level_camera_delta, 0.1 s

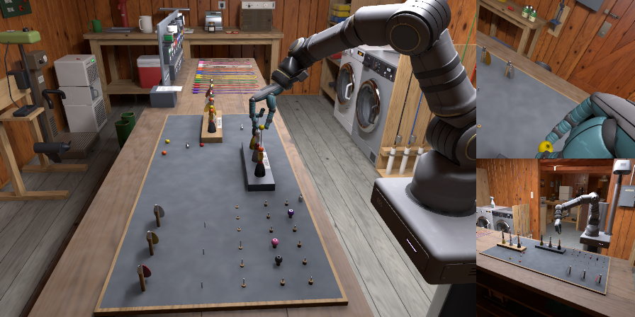R 64 346 855, -1 95 -31, -100 0 3, 5, tips 13 26 105, 13 51 106, 5 37 60. Base. Camera 535, 0 46 89, 100 0 0

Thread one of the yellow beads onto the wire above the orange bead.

R500518500500500500495t500503499i500497499m500500500 B500500500
